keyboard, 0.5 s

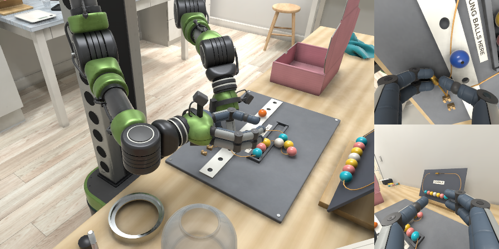R 137 372 504, 100 1 -1, -1 0 -100, 30, tips 0 -24 146, 12 23 147, -12 23 147. L 89 523 651, -5 100 -2, 39 0 -92, 7, tips 0 12 129, 12 -13 131, -12 -11 130. Base. Camera 523, 0 59 81, 100 0 0

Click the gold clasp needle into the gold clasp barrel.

R> x1 L> a2 s3 x7 index 0 2 -1
